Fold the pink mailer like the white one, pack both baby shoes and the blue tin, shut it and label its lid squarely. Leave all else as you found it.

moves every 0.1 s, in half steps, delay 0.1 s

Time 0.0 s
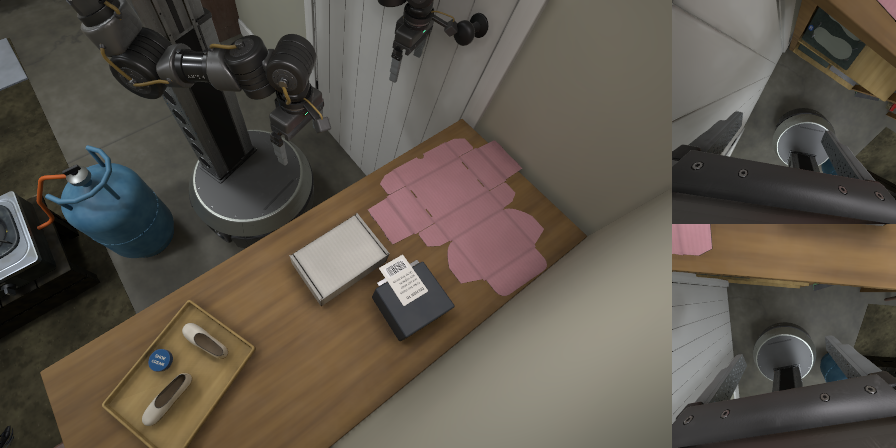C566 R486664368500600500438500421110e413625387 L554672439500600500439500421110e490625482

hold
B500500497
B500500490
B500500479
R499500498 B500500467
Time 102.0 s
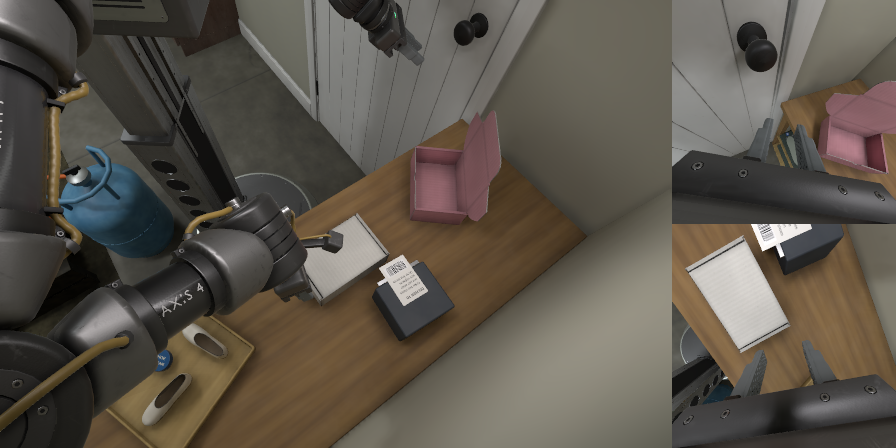C566 R489656285518598495533489406050e451556238 L554640413575566501502499400030e524588486

R499500498
hold
hold
hold
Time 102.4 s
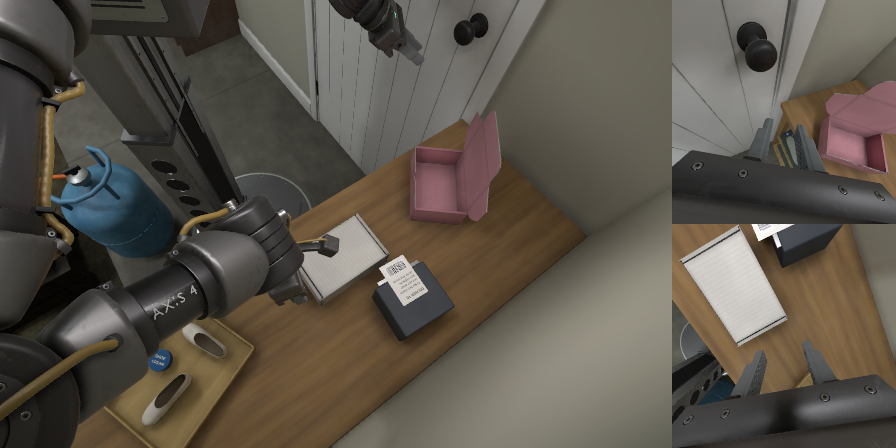C566 R488656284517598495533490406050e451556238 L554640413575566501502499400030e524588486

hold
hold
R499500503
hold
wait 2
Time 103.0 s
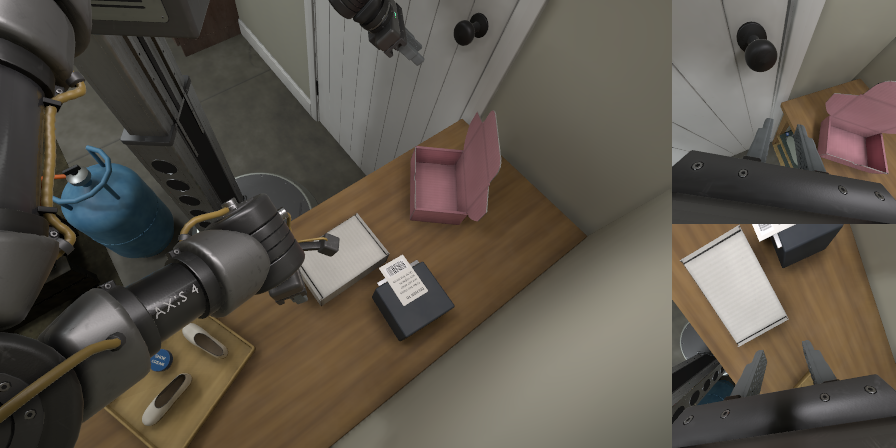C566 R488656285517598495533490406050e451556238 L554640413575566501502499400030e524588486

R469512491499514498500
R436524480500530496500
R412532471500540496500
R413530468500542496500 L497498499
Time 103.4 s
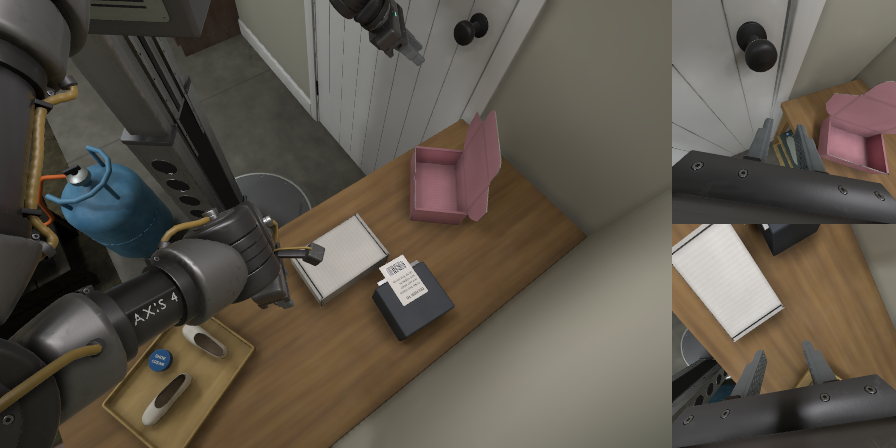C566 R478660282517598492517489402050e446553237 L554640413575566501502499400030e524588486

R414530470500542496500
R417530471499540494500
R418530473499540494500
R419530470499540494500
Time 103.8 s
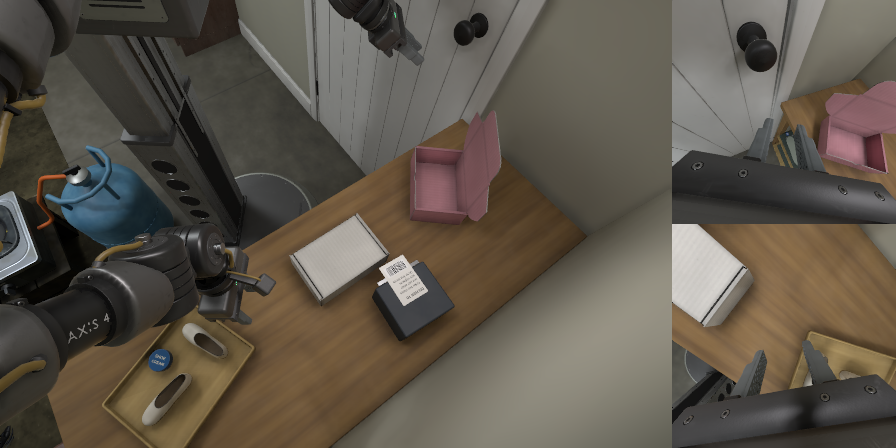C566 R461666276517598486489488401050e440551237 L554640413575566501502499400030e524588486

R417530471500542493500
R417530471500542493500
R415532472499542494500
R423528474499538494500
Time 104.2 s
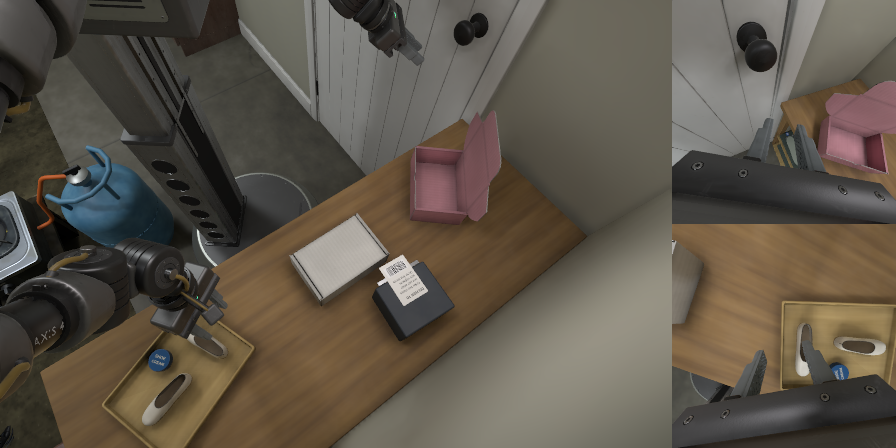C566 R445672270516597481461489409050e436556238 L554640413575566501502499400030e524588486

R450520483500524496500
R479506492
R499500498500502500500
hold
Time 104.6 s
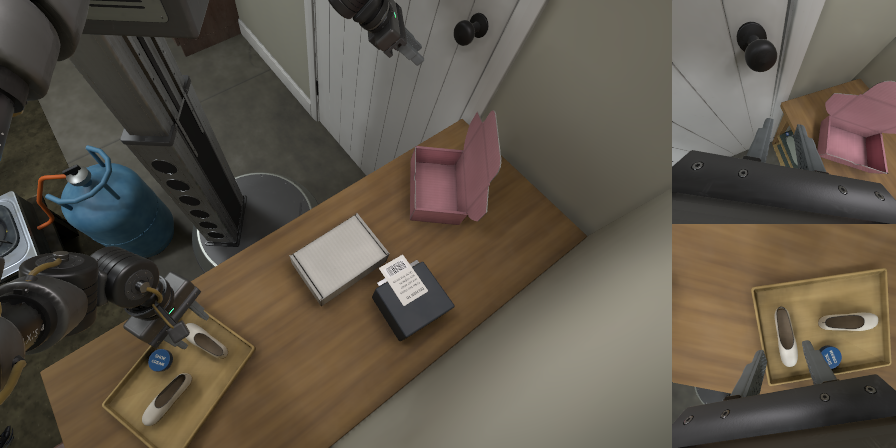C566 R438675267516597479451490413050e435559239 L554640413575566501502499400030e524588486

hold
hold
R500532493500502500506
R502562485500504500500
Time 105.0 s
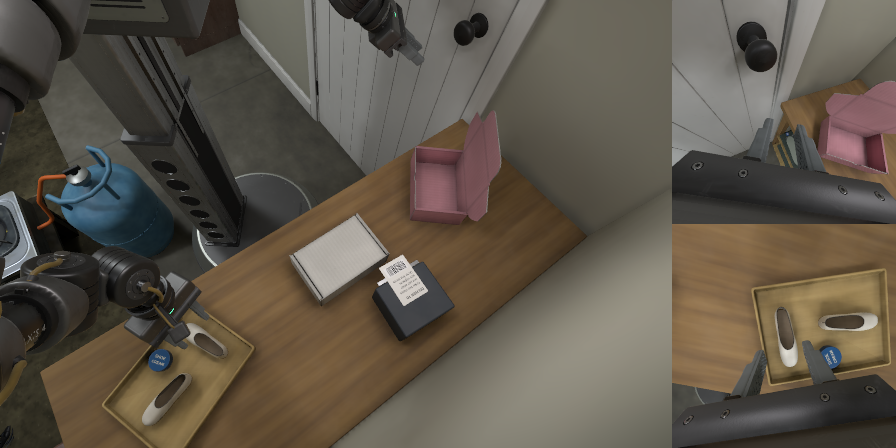C566 R438676267516597479451489414050e435560239 L554640413575566501502499400030e524588486

R506572482
R508558486
R505536492
hold
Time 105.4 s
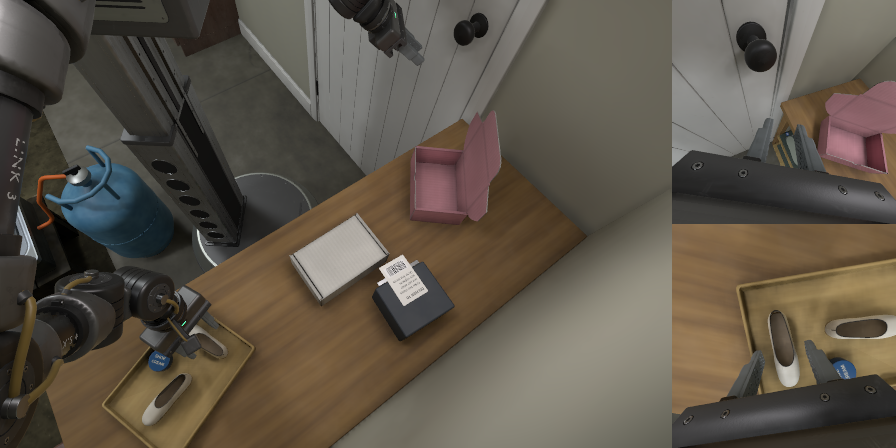C566 R439689264516597479450490414056e435568241 L554640413575566501502499400030e524588486

hold
R500498500500500500470
hold
hold
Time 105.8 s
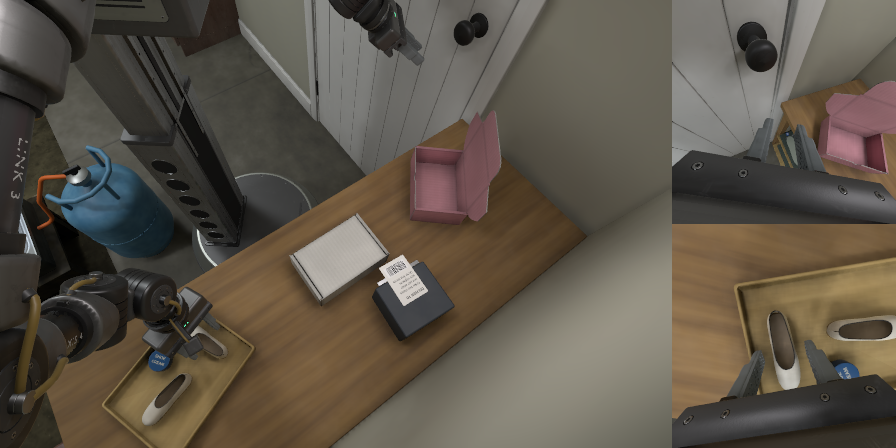C566 R439689264516597479450490414054e435568241 L554640413575566501502499400030e524588486

hold
hold
hold
hold
hold
